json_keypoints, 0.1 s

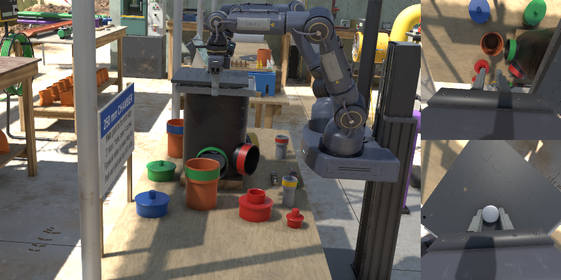R 545 17 1100, 25 24 -94, 70 -72 0, 35. L 524 269 1076, -1 -1 -100, -1 -100 1, 25. Base. Camera 467 1897 1420, 4 -95 -30, -100 -5 4
{"right": {"points": [515.1, -10.9, 1213.1, 525.8, 37.1, 1100.3, 564.1, -2.3, 1100.5]}, "left": {"points": [524.8, 269.8, 1195.7, 523.8, 246.9, 1075.9, 524.3, 291.4, 1075.6]}, "base": [0.0, 0.0, 0.000]}

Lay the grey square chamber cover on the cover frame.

{"right": {"points": [515.1, -12.2, 1214.9, 529.5, 32.4, 1102.2, 560.8, 0.2, 1102.4]}, "left": {"points": [524.6, 269.6, 1195.9, 523.6, 246.8, 1076.0, 524.1, 291.3, 1075.8]}, "base": [0.0, 0.1, 0.000]}
